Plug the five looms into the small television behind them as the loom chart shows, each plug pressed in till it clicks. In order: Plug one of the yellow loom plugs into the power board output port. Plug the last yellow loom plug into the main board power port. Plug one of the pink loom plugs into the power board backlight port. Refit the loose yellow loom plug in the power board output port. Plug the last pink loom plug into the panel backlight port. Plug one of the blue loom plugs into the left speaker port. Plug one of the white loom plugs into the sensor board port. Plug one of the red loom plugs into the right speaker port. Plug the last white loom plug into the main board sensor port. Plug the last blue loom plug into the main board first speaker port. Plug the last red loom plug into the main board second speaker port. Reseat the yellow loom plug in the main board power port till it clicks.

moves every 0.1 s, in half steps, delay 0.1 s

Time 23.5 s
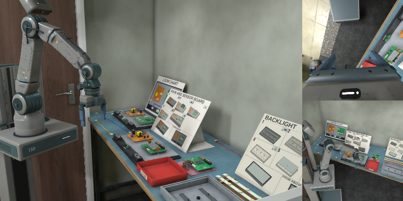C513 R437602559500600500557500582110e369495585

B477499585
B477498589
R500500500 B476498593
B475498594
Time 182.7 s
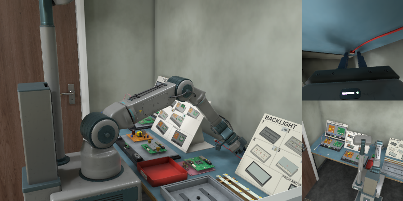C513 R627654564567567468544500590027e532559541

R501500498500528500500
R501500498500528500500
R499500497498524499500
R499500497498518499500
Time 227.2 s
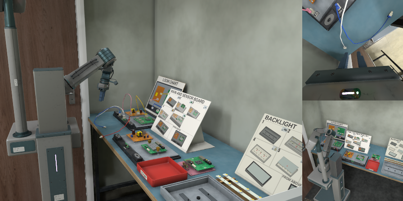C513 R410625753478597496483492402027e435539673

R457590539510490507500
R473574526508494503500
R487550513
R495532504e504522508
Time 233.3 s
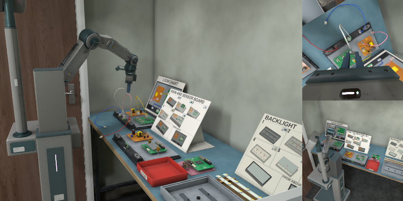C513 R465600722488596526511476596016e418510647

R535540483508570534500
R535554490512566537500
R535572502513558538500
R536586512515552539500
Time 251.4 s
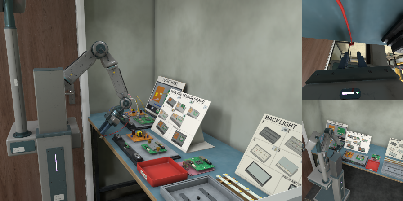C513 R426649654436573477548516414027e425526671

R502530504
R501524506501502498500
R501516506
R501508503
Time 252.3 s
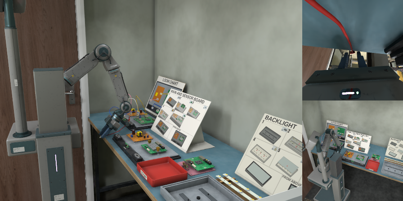C513 R426655655436574480547517413027e429531671

R500500500
hold
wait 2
R500492500
R503480502501498498500
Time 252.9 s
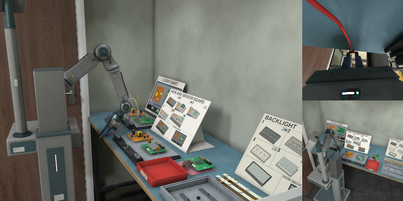C513 R426655655436574480547517413014e429531671

R512462508501492491500
R522444514504486483500
R535428523509480475500
R548418529513472470500e421422471
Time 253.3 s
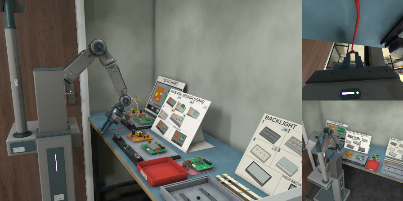C513 R431644658447582478556514418014e419520670

R559416537520464470500
R571420542528458473500
R578428545536454478500
R584434546541450482500
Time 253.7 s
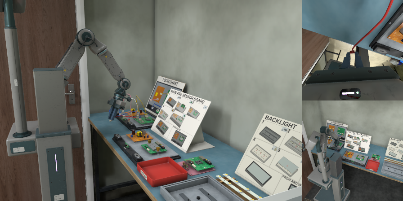C513 R442629665467592481576514437014e407509664

R585444549543448483500
R584452551544448484500
R582470554547448488500
R581488559548450493500e553520468
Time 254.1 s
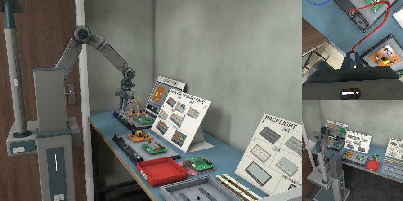C513 R459618676482598501595518475014e405505655

R579506562550450497500
R578518564552454498500
R572530565553458497500
R565540565550466493500
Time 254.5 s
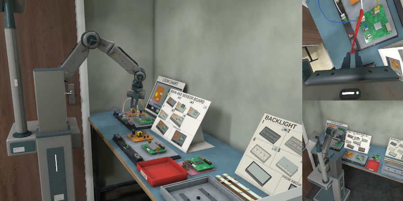C513 R476619688479594528597517515014e418511650

R554554563546476492500
R544566560539486492500
R531570552530494494500
R519564539522498496500e548556482
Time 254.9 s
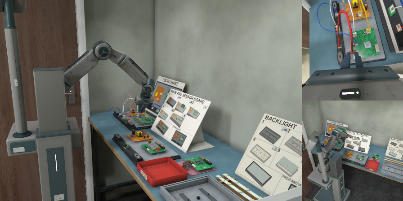C513 R486631701477583551594505535014e435525645

R509548523e532540485
R502530511506502499500e517524492
R499514504
hold
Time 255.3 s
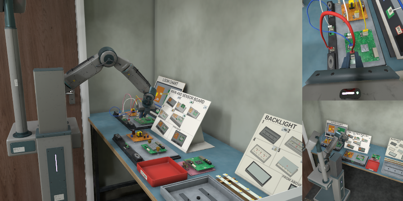C513 R488639705478579558594500535014e442534643

hold
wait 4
R502506494
R503510488502498501500
R504514486
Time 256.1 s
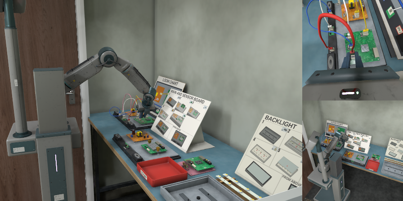C513 R488640705479579558594500535014e442534643

R504514491
R501514496
R499512497
R498512499
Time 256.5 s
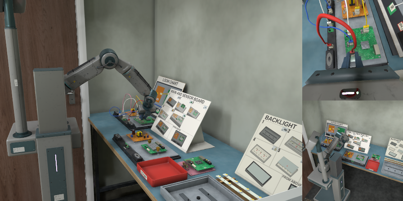C513 R489643703478578558594501535014e444537642

R500512500
R500514500
R500520500
R500526500
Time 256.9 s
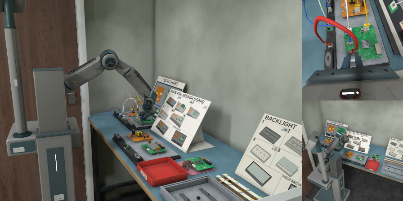C513 R489644703478578558594500535014e445538641

R500528500
hold
R500520500
hold
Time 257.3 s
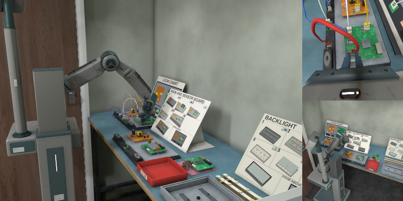C513 R489646703477577560593500536014e446540641

hold
R500510500
R500502500
R500500500
R500500500498500499513
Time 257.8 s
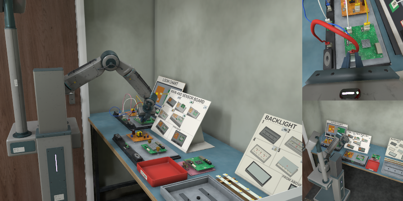C513 R489646703477578558594501535014e445539641

hold
hold
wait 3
R502494494
R502488487
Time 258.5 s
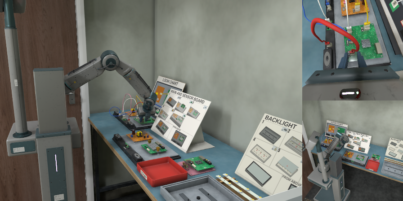C513 R489646703478578558593500535027e445539642

R506476473
R507466461500500500504
R506452444498500499500
R499444430495500497512
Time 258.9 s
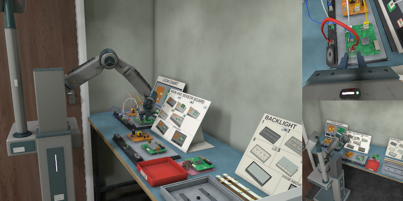C513 R490640697478578558594500535031e442534638

R489436416491500496500
R475432407487498494514
R462426402482498491500e426418475
R450424402476498489518e408412482
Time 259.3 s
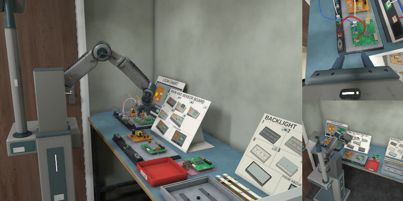C513 R488629682480582554594499535054e435524634

R439420404472498488500
R432420407468498486513
R434426418470496487500
R442436428473496490505
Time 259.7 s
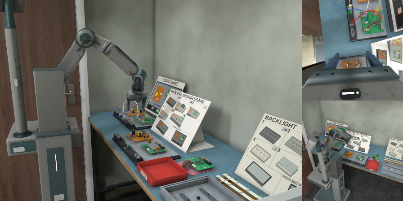C513 R475610659490593535593497537085e408502632

R461456447481498492500
R474472466488500497500
R487486484
R496496495497498501500
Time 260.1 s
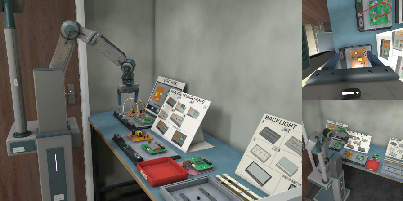C513 R467602650494597524592496538090e397498632

hold
hold
R507498514500500500496
R515494532502500501486
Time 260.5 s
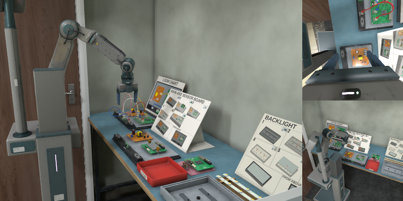C513 R467602649494597523592497539090e397498632

R525490560501498503500
R536486584502496504486
R546484608502496504500
R553482622504498505488e558530532
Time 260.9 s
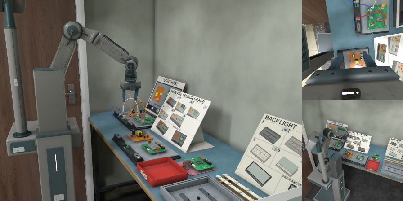C513 R472600660492597524592498540062e401499635

R558486630504498505500e568538535
R562494627505498503492
R563504626508498503500
R564514624508498503494
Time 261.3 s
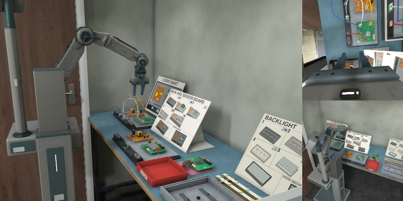C513 R484597686488596526591500541042e414507643

R561526617506500502500
R555540609504500501500
R541558590504500501500
R526576570
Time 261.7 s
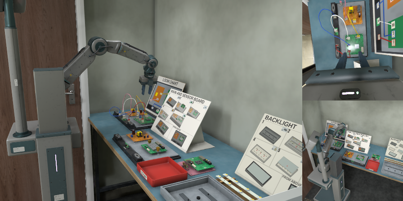C513 R497603713486594529591501542036e431525658

R512594551
R500602540501502498497e528548523
R493598532
R491588525
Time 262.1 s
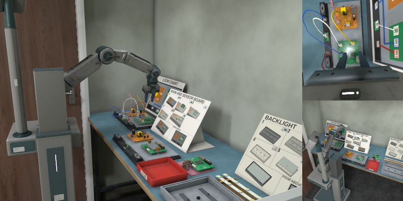C513 R499620723485594530591501542035e436534663

R487572523
R489556519
R494536513
R496524507
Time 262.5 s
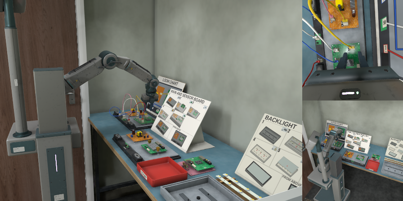C513 R497635728486594531591500542033e439541667

hold
hold
R500500500
hold
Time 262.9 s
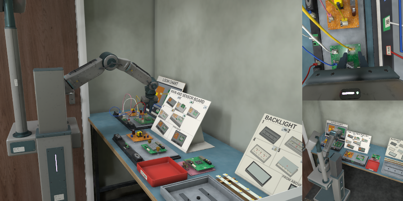C513 R496639729486594531591500542033e439542668

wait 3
R499510502
R497520505
R496528509
R496526509
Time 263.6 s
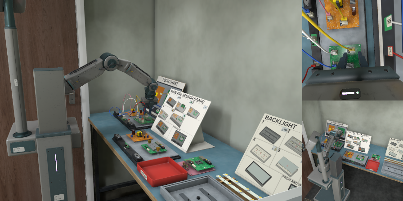C513 R496641730486594531591500542033e440543669

R497520505
R498512503
R499506502
hold
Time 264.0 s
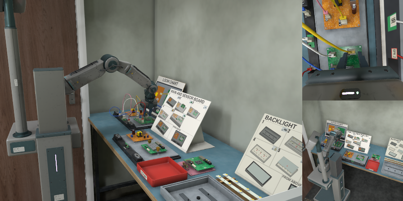C513 R495645731486594531591500542033e440546670

hold
R500500500500500500467
hold
hold
hold
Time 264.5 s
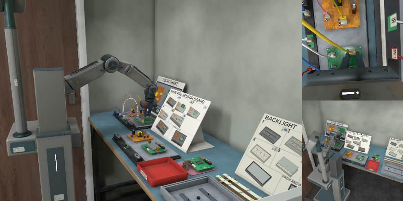C513 R495645731486594531591500542019e440546670

hold
hold
hold
R500504500
R500506500
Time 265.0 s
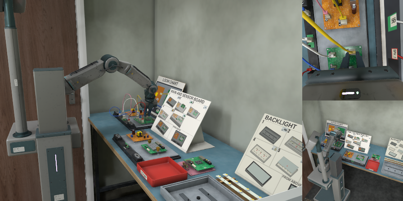C513 R495645731486594531591500542019e441546670

R500512500
R500516500
R500518500
R500520500
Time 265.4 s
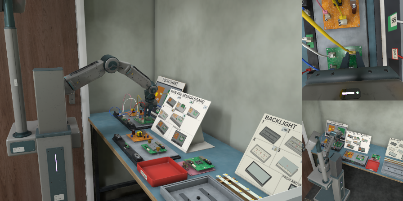C513 R495646731486594531591500542019e441546670

hold
R500520500
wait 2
R500522500
R500524500
R500528500
hold
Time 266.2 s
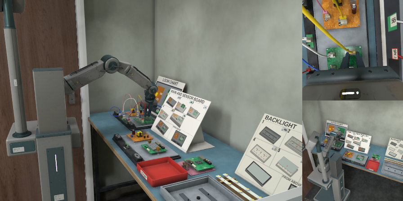C513 R495646731486594532591500542019e441547670

R500528500
R500528500
hold
hold
